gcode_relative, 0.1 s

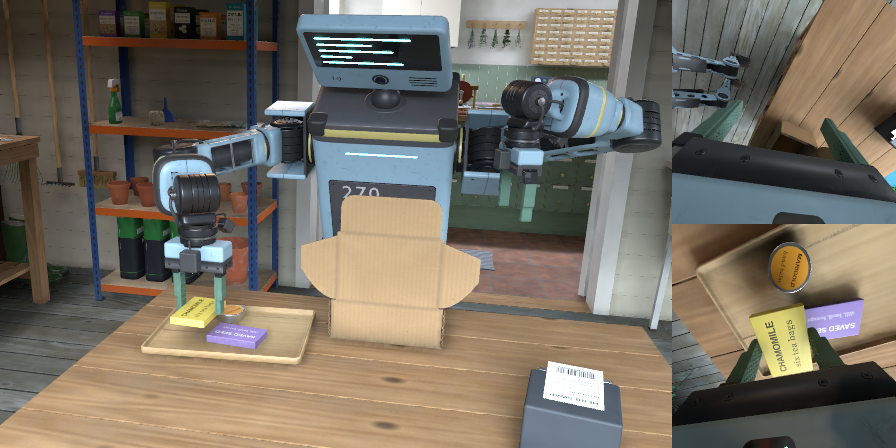R 622 -275 60, 2 1 -100, 5 100 1, 63. L 392 288 230, -2 0 -100, 97 26 -2, 110. Camera 1634 141 513, -95 -16 -26, -17 98 3

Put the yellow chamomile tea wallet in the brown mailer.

T1 G91 G1 X-16.9 Y17.1 Z5.9 A0.0 B0.0 C0.0 S61.6
